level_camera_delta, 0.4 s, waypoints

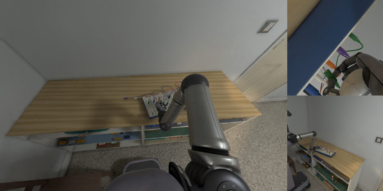R 146 597 396, 58 24 78, -80 0 60, 2, tips 16 28 90, 16 46 91, 6 38 53, -9 37 46. Base. Head -8 52. Camera 673, 0 79 61, 100 0 0

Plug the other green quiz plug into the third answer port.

R498504497499500501498t501516492i504484488m500500500r500500500 B500500500
